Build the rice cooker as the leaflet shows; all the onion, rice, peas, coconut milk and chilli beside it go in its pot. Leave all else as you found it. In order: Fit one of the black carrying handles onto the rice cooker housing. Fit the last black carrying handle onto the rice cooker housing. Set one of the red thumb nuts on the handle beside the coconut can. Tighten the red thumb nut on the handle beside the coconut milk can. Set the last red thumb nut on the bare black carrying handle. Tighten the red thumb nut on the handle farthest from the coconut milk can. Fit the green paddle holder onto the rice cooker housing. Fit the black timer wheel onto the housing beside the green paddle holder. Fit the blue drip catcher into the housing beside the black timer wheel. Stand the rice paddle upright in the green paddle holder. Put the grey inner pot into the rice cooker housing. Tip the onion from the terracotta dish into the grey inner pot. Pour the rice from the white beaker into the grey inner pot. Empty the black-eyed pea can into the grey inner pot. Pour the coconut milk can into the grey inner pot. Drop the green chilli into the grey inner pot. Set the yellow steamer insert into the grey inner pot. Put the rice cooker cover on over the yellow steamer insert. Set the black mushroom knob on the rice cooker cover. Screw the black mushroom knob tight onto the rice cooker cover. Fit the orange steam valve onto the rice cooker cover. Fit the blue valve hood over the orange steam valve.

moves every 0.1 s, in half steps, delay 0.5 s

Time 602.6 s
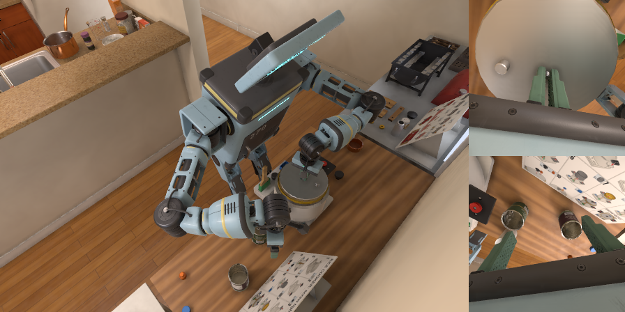C552 R512734331501600500495500400100e437695336 L551758407499600500418499557015e615700451

L534462521500510500540
L562490537500518500536
L581510546500524500500
L585520550500526500500
L583530550500526500500
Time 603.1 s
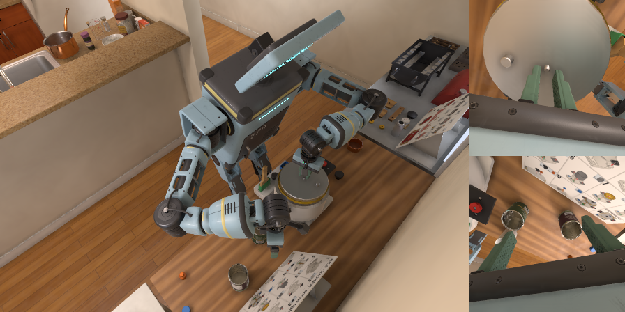C552 R512734331501600500495500400100e437695336 L552751407499600500418499557027e616697451

L579536548500526500500e534508594
L576544545500524500500e525508589
L575550544500522500500
L571558542501522498500
L567564541501520498500
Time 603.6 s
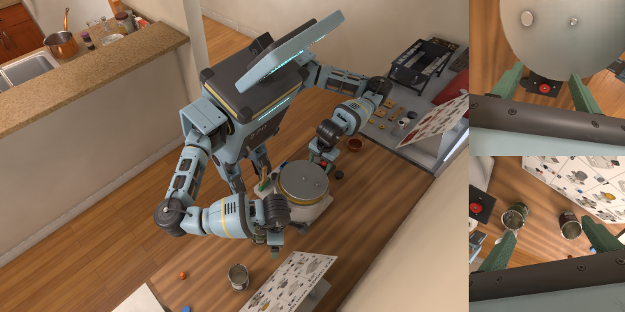C552 R513734331501600500495500400100e437695336 L570751418499600500430500571070e626695468

L562566537500520500500
L559568535500518500500
L553560530498516499500
L543550525498514499500
L530534517500508500500
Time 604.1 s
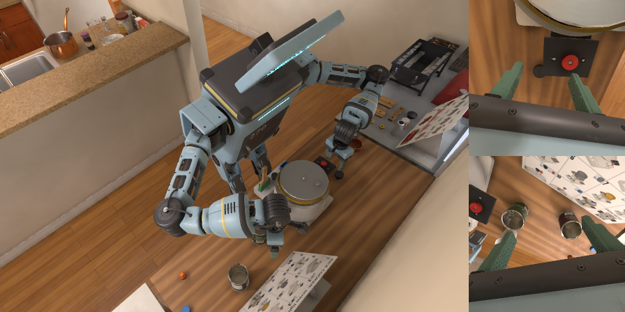C552 R513734331501600500495500400100e437695336 L590765430499600500447500585070e633699492

L519522512500504500500
hold
L502502501
hold
hold
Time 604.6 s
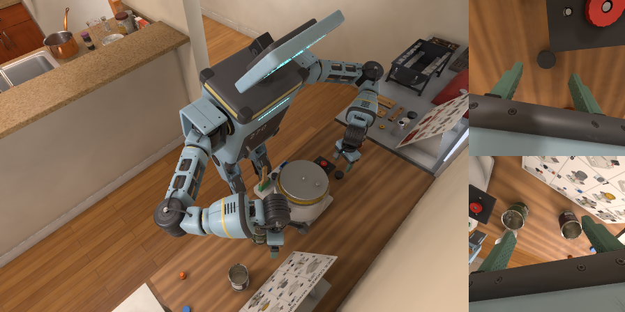C552 R512734331501600500495500400100e437695336 L605781438499600500461500592070e632704508

hold
hold
L500508500
L500518500e500502493
L500536500
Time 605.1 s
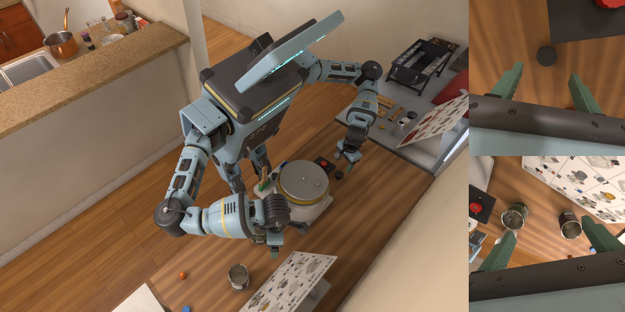C552 R512734331501600500495500400100e437695336 L606782439499600499462500592070e632704509

L501550498
L500562500501502498500
L500564500
L500556500
L502544501
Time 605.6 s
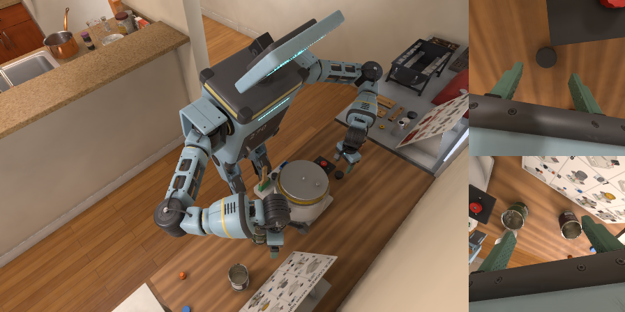C552 R512734331501600500495500400100e437695336 L606786439499600499462500592070e632705508

L500530500
L500522500
hold
hold
L500500500
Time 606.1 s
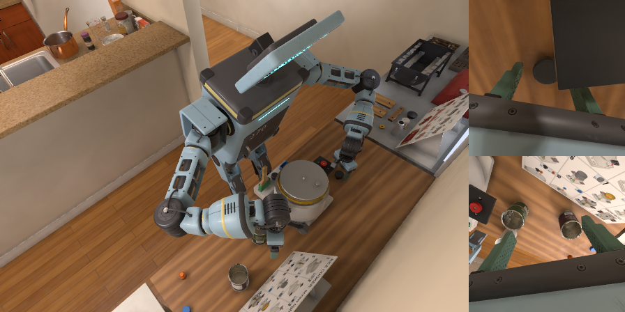C552 R512734331501600500495500400100e437695336 L606800439500600500462500593070e631712505

L500500500500500500460
L500500500500500500460
L500500500500500500460
L500500500500500500460
L500500500500500500490
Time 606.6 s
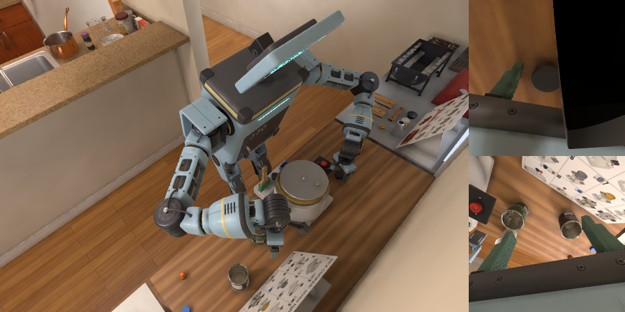C552 R512734331501600500495500400100e437695336 L606804439500600500462500593070e630714504

L500500500500500500490
L500500500500500500490
hold
hold
hold
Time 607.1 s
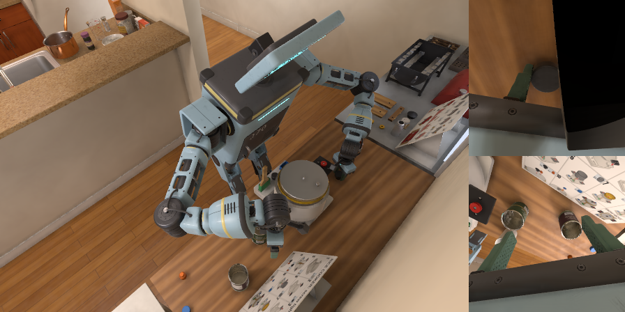C552 R512734331501600500495500400100e437695336 L606804439500600500462500593042e630714504

hold
hold
L500488500
L500474500
L498452499e506472505
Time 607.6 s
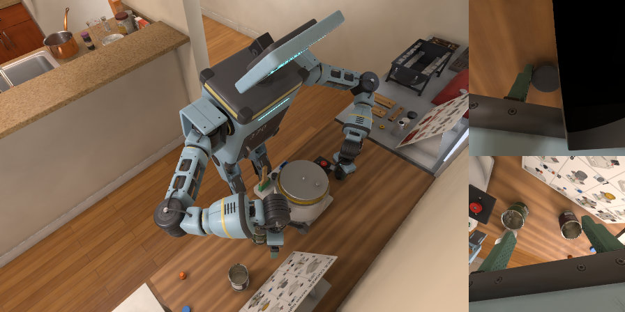C552 R512734331501600500495500400100e437695336 L606804439500600500462500593042e630714504

L494434498
L489414494
L483406492502498501500
L481398488
L476396485500496500500
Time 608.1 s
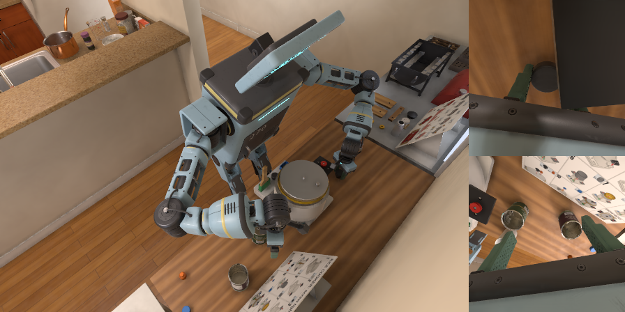C552 R512734331501600500495500400100e437695336 L606801439500600500462500593042e630713505

L464402478500496500500e506460472
L452412471502494501500e505462454
L439422464502492501500
L430432460500492500500
L424436455500492500500
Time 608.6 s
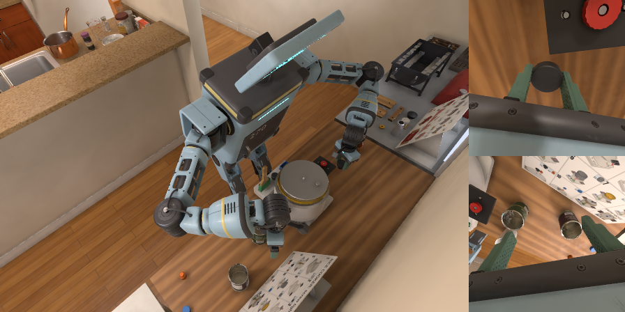C552 R512734331501600500495500400100e437695336 L601773436500600500461500592042e633701506

L422440454500492500500
L418448453499490502500e477472405
L415452450499490502500
L415456450502490501500
L416458452500490500500
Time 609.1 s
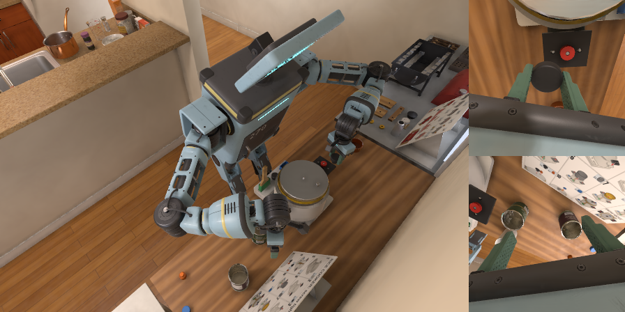C552 R512734331501600500495500400100e437695337 L587754428500600500455500589042e633695493

L425464456500490500500
L436470462499492502500
L455478473
L472486484500498500500
L488494493500498500500
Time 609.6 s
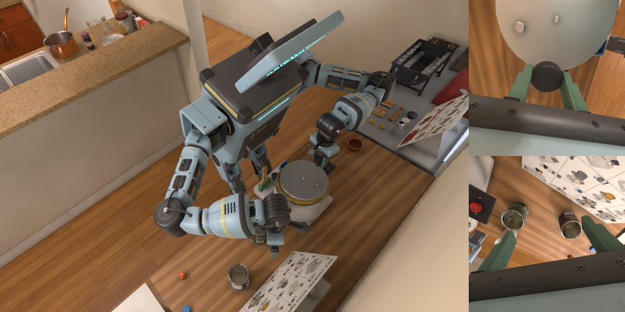C552 R512734331501600500495500400100e437695336 L564740415500600501447499585042e626688466

hold
L500500500
hold
hold
hold
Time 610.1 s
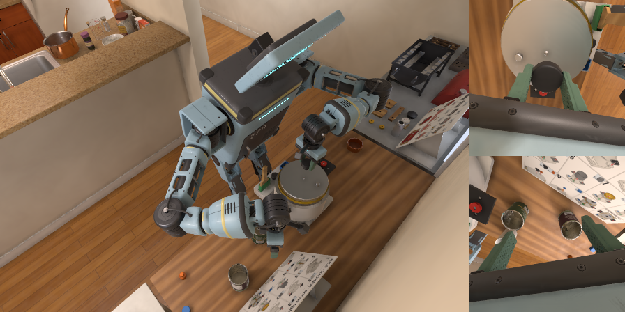C552 R512734331501600500495500400100e437695336 L551734407500600500442500582042e615683450

hold
L500508500
L501520498
L501538498e502514501
L503552500
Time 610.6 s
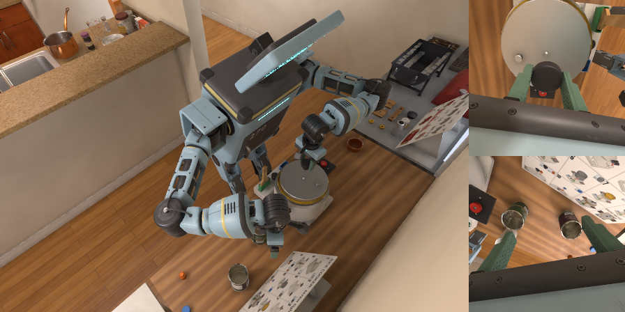C552 R512734331501600500495500400100e437695336 L551734407500600500442500582042e616683450

L502554501
L500552500
L501538498
L500528500
L500520500
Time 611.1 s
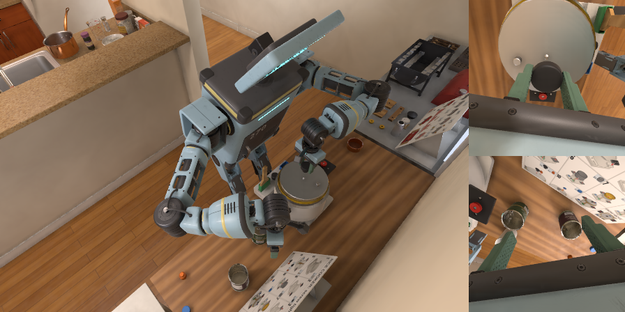C552 R512734331501600500495500400100e437695336 L551741407500600500442500582042e616687450

L500514500
L500512500
L500510500
L500506500
hold
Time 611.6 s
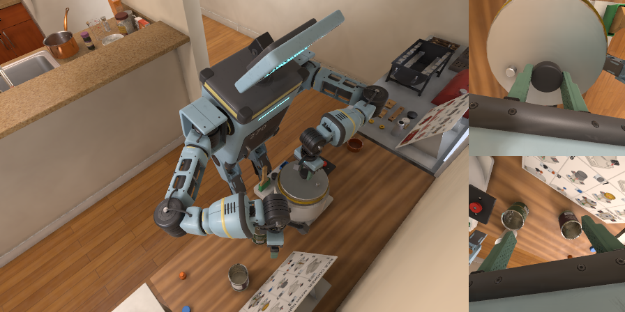C552 R512734331501600500495500400100e437695336 L551751407500600500443500582042e616693451

hold
hold
L500504500500542500500
L500504500500582500500
L500504500500598500500e501490498
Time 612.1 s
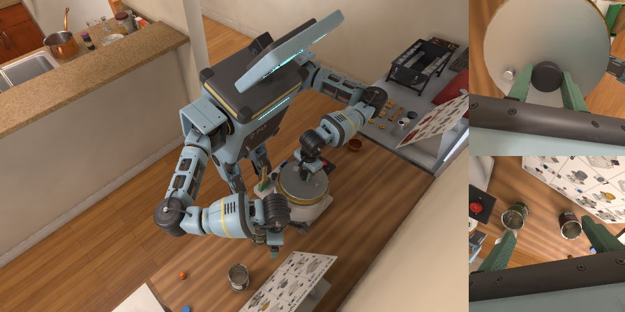C552 R512734331501600500495500400100e437695336 L551753407500600500443500582042e616694451

L500504500500600500500
L500504500500600500500
L500504500500602500500
L500504500500602500500
L500504500500602500500e500490500
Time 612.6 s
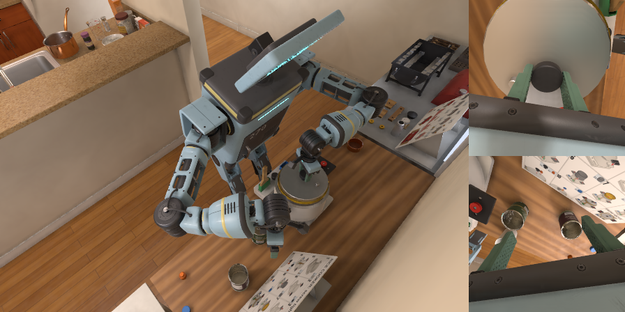C552 R512734331501600500495500400100e437695336 L551753407499600500486500599042e616693451

L500504500500600500500
L500504500498600499500
L501504498500602500500
L501504498500600500500
L501504498500600500500e502492501
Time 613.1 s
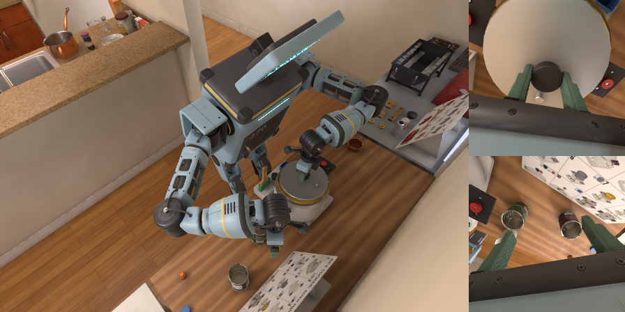C552 R512734331501600500495500400100e437695336 L551753407500600500564500577042e616692450

L500504500500600500500
L500504500500600500500
L501504498500594500511
L501504498500560500500
L500502500500522500500
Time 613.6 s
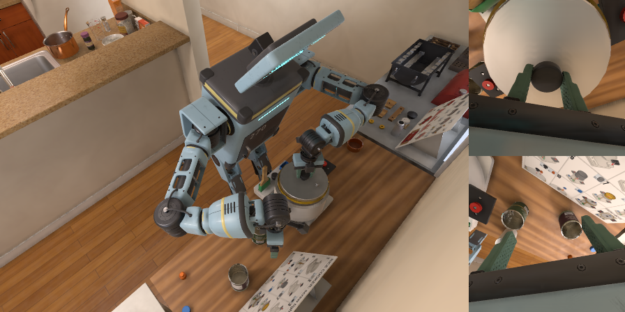C552 R512734331501600500495500400100e437695336 L551753407499600500600501495042e616691450

hold
L500498500500494500500
L500500500500458500500
L500500500500418500500e500498500
L500500500500400500500
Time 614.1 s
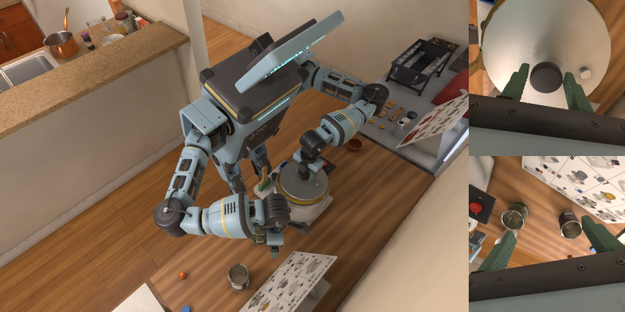C552 R512734331501600500495500400100e437695336 L552753407499600500572500430053e616690450

L500500500500396500500
L500502500500396500500
L500500500500398500500
L500500500500398500500e500500500
L500500500500396500500
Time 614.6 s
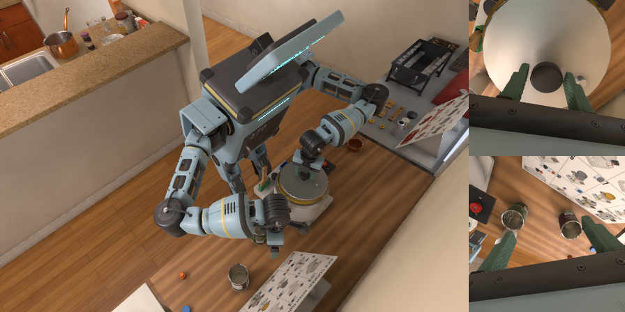C552 R512734331501600500495500400100e437695336 L552753407499600500596500473053e616690450

L500500500500396500500
L500502500500396500500
L500500500500396500500
L500500500500396500500e500502500
L500500500500398500500
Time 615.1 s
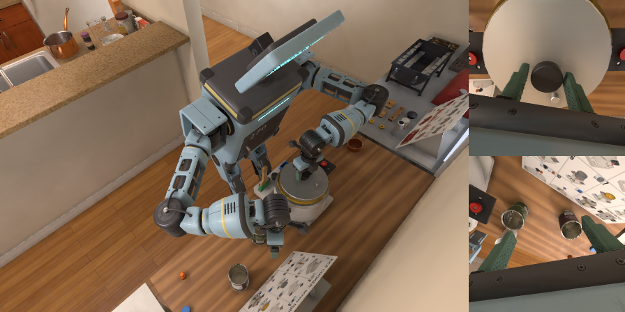C552 R512734331501600500495500400100e437695336 L552753407500600500583501556053e616691450

L500500500500398500500
L500500500500396500500
L502502501500398500500e500504500
L500500500500396500500
L500500500500396500500
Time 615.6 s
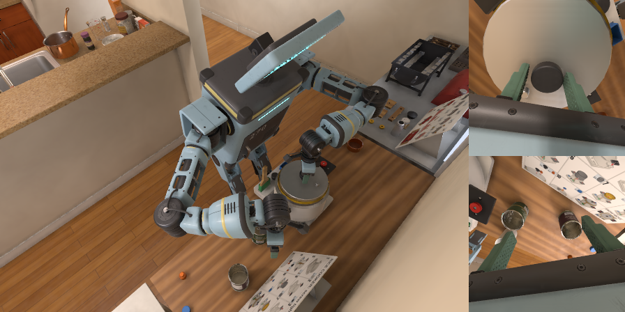C552 R512734331501600500495500400100e437695336 L552753407500600500502500600053e616693451

L500500500502396501500
L500500500500396500500
L500500500500398500500e500504503
L499500502499398502500
L500500500500396500500
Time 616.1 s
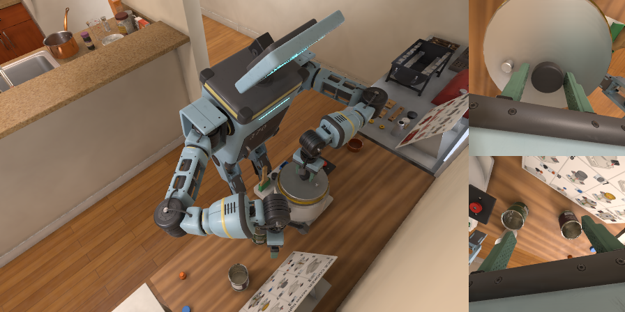C552 R512734331501600500495500400100e437695336 L552753407500600500414500551053e616695451

L500502500500396500500
L498500499500396500500e500506500
L500500500500398500500
L500500500500398500500
L500500500500404500500
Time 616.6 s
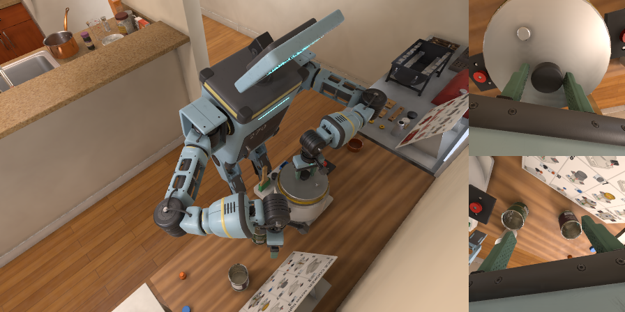C552 R512734331501600500495500400100e437695337 L552753407499600500406499467053e616696451

L500500500500440500500
L500500500500478500500
hold
L500500500500500500460
L500500500500500500460
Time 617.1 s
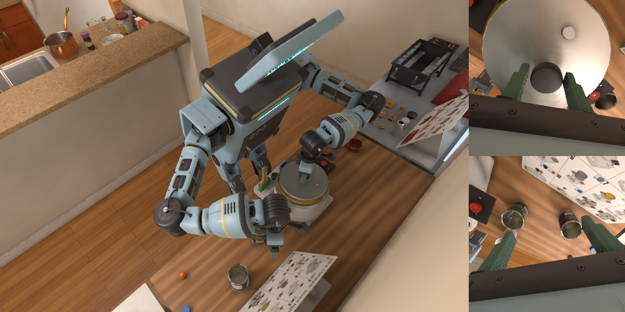C552 R512734331501600500495500400100e437695336 L552753407499600500481500402053e616700451

L500500500500500500460
L500500500500500500490
L500500500500508500490
L500500500500544500490e503490500
L500500500500582500500
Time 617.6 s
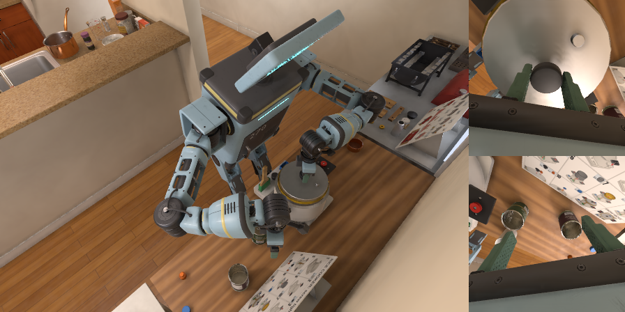C552 R512734331501600500495500400100e437695336 L551753407499600500491500400042e615700451

L500500500500600500500
L500500500500602500500
L500500500500604500500e501486498
L500500500500604500500
L500500500500604500500
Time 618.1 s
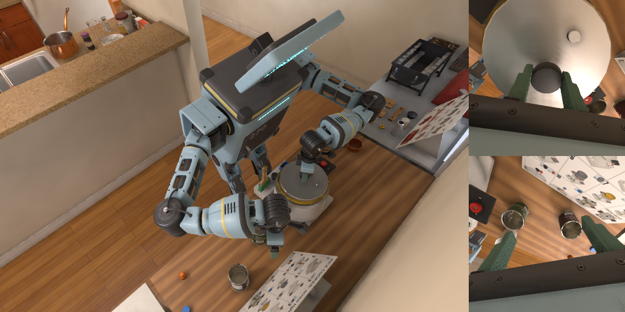C552 R512734331501600500495500400100e437695336 L551753407499600500461500408041e616699451

L502500501500604500500
L502500501500602500500e500488500
L500500500500602500500
L500500500500604500500
L500500500500604500500
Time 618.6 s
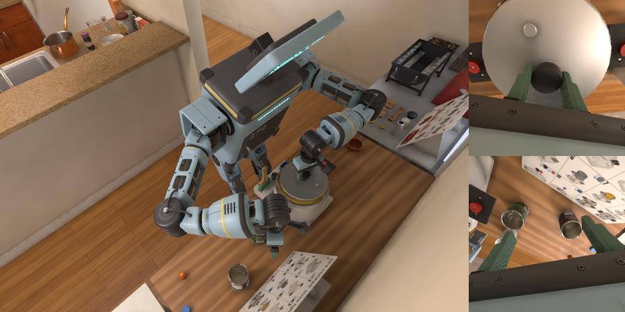C552 R512734331501600500495500400100e437695336 L551753407499600500402499480041e616697451

L500500500500604500500e500490497
L500500500500604500500
L500500500500602500500
L500500500500602500500
L500500500500604500500e500488500
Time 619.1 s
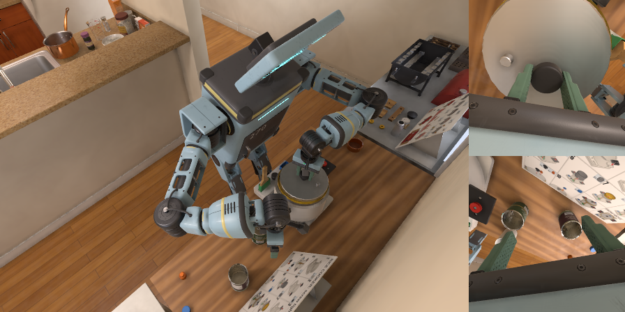C552 R512734331501600500495500400100e437695336 L552753407499600500427499569041e616695451

L500500500500604500500
L501500498500604500500
L501500498500602500500
L501500498500604500500e500490500
L498500499498604499500
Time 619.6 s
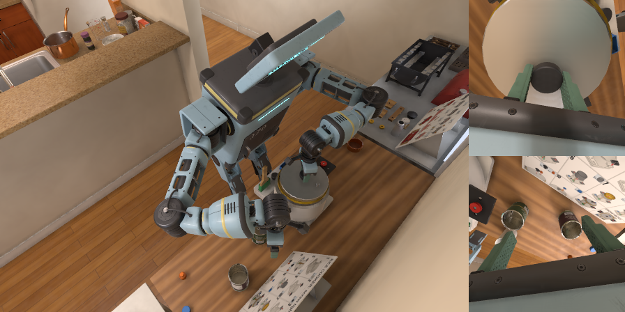C552 R512734331501600500495500400100e437695336 L552753407500600500505500600041e616693451

L498500499498604499500
L500500500500604500500
L500500500500604500500
L500500500500604500500e500490500
L500500500500604500500
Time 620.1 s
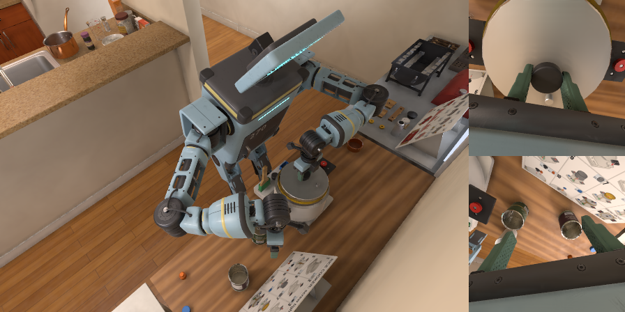C552 R512734331501600500495500400100e437695336 L552754407500600500589500545041e616691450

L500500500500596500511
L500500500500562500500
hold
hold
L500500500500500500500
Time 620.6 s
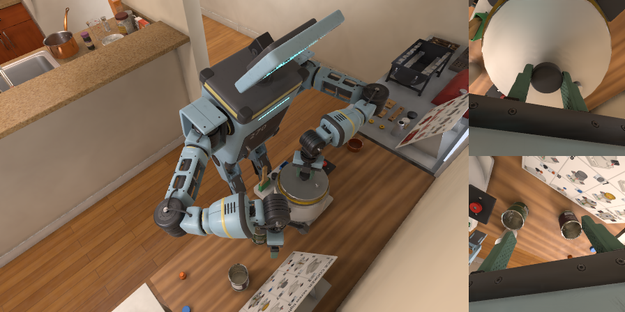C552 R512734331501600500495500400100e437695336 L552754407499600499588500452041e616689450

hold
hold
hold
L500500500500456500500
L500500500500414500500e500500500
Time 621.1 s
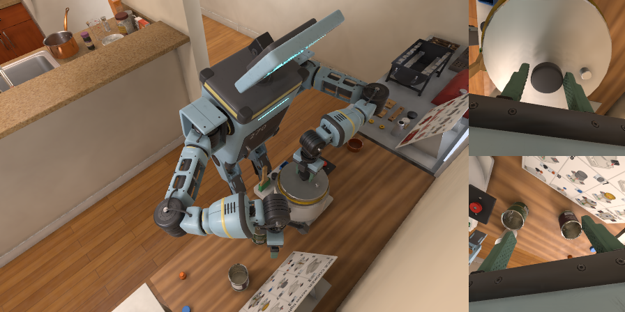C552 R512734331501600500495500400100e437695336 L552754407499600499571500430052e616689451

L500500500500398500500
L500500500500398500500
L500502500500396500500
L500500500500398500500e500502500
L500500500500396500500
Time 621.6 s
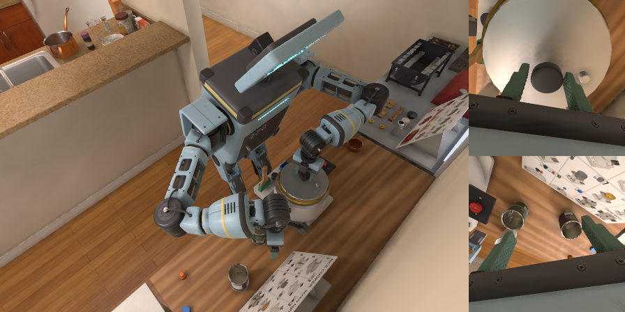C552 R512734331501600500495500400100e437695336 L552754407499600499590500455052e616690451

L500500500500396500500
L500502500500396500500
L500500500500398500500e500502500
L500500500500396500500
L500500500500398500500
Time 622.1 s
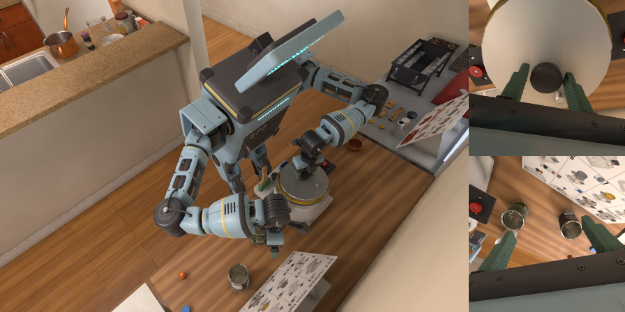C552 R512734331501600500495500400100e437695337 L552754407500600499588500547052e616691451

L500500500500396500500
L500500500500396500500e502504501
L500500500500396500500
L500500500500398500500
L499500502500398500500
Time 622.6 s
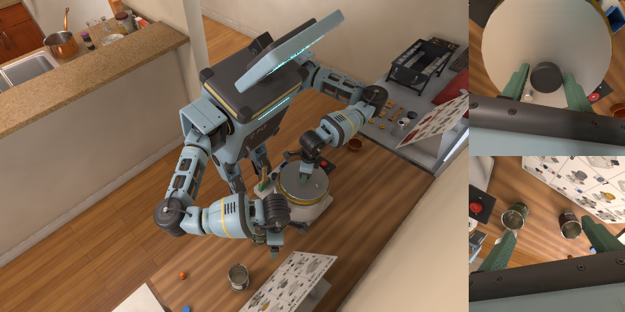C552 R512734331501600500495500400100e437695337 L552754407500600500521500598052e616692451

L500500500500396500500e502506501
L500500500499396502500
L500500500499396502500
L500500500502396501500e500506500
L500500500502398501500
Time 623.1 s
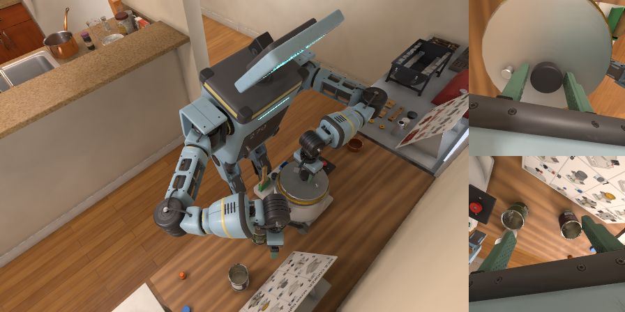C552 R512734331501600500495500400100e437695337 L552754407500600500432500573052e616694451

L500500500500398500500
L500500500500398500500
L500500500500398500500
L500500500500396500500e499506502
L500500500500396500500
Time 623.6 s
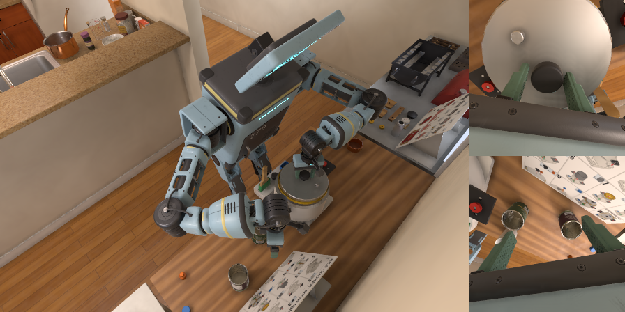C552 R512734331501600500495500400100e437695336 L551754407499600500403499476052e616697451

L500500500500404500500
L500502500500440500500
L500500500500478500500
hold
L500500500500500500460
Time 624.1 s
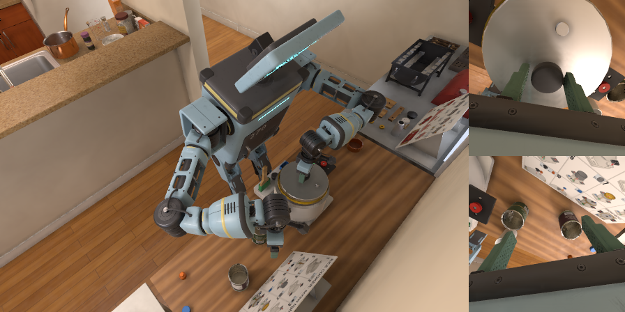C552 R512733331501600500495500400100e437695337 L551753407499600500464499407052e616699451

L500500500500502500460
L500500500500502500460
L500500500500500500490
L500500500500506500490
L500500500500542500490
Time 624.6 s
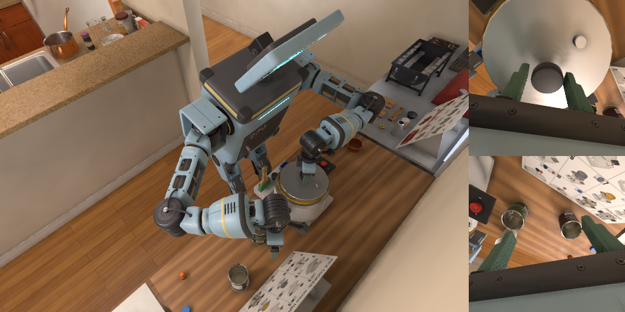C552 R512734331501600500495500400100e437695337 L551754407499600500491500400043e616701452

L500500500500582500500e501486498
L500500500500600500500
L500500500500602500500
L500500500500604500500
L500500500500604500500
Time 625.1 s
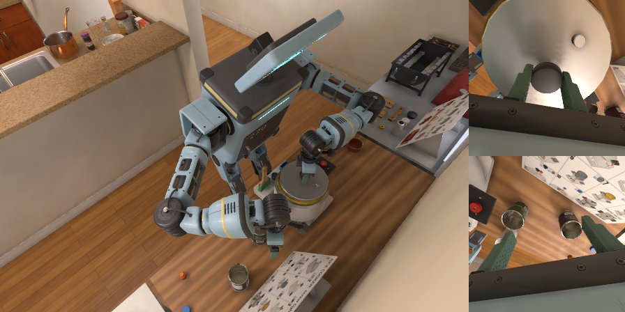C552 R512734331501600500495500400100e437695337 L551754407499600500478500402042e616700452

L500500500500604500500e501486498
L500500500500604500500
L500500500500604500500
L500500500500602500500
L500500500500604500500e501488498
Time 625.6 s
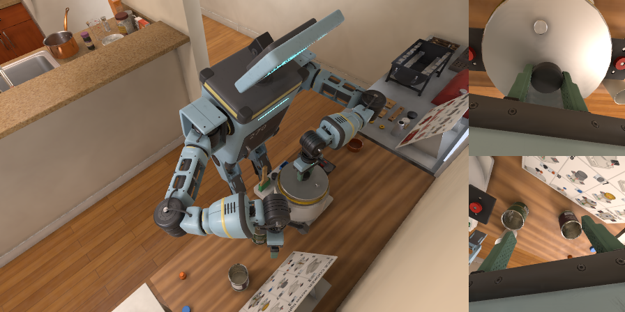C552 R512734331501600500495500400100e437695336 L551754407499600500412499453042e616698451

L500500500500604500500
L500500500500602500500
L500500500500602500500
L500500500500604500500e500488500
L500500500500604500500
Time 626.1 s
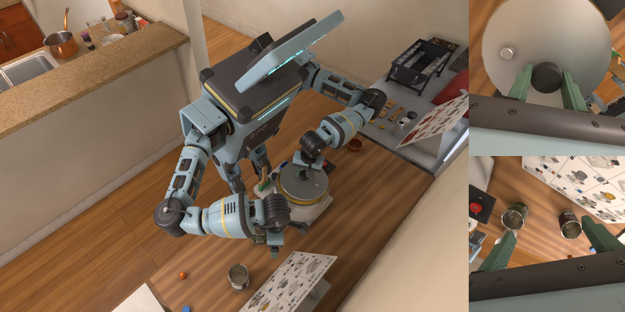C552 R512734331501600500495500400100e437695336 L552754407499600500416499554042e616695451

L500500500500604500500
L500500500500604500500
L500500500500604500500e502490501
L500500500500604500500
L500500500500604500500
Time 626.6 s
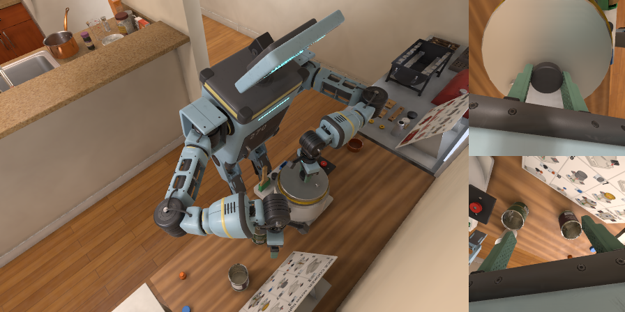C552 R512733331501600500495500400100e437695337 L552754407500600500496500600042e616693450

L500500500500604500500
L500500500500604500500e503492500
L500500500500602500500
L500500500500602500500
L500500500500602500500e502492501
